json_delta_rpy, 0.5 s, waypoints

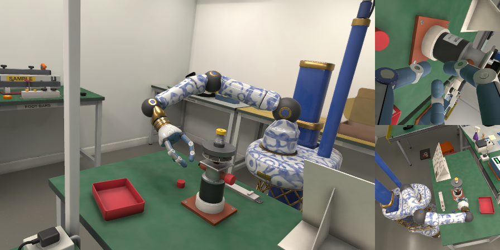R 499 -128 864, -1 83 -56, 25 54 80, 21, tips 0 -19 146, 16 9 147, -16 9 146. Base. Camera 1114 425 1225, -71 -65 -27, -70 71 12

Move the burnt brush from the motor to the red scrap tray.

{"arm": {"position": {"x": 4.8, "y": 17.2, "z": 15.8}, "rotation": {"roll": 26.1, "pitch": 11.5, "yaw": -1.5}, "index": {"index_x": 0.3, "index_y": 0.1, "index_z": 0.1}, "middle": {"middle_x": -0.1, "middle_y": 0.2, "middle_z": 0.0}}, "base": {"forward": 0.1, "left": 0.1, "turn_left": 0.0}}
